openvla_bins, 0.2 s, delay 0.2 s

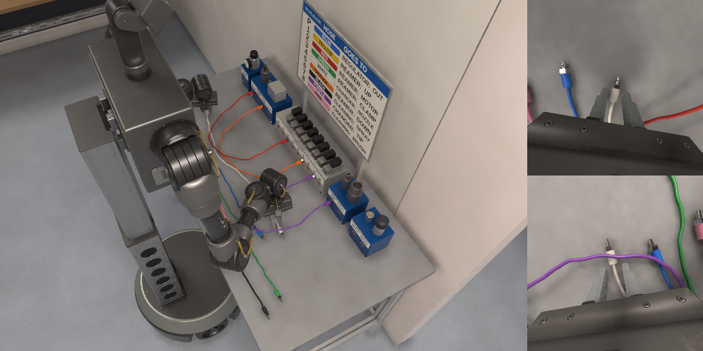R 53 177 1603, 9 76 64, -94 28 -20, 26. L -258 -300 1937, -3 30 95, 99 -10 6, 25. Base. Camera 1437, 0 -58 -82

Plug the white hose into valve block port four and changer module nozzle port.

128 129 130 128 128 128 59 128 130 130 128 128 128 59 128 128 128
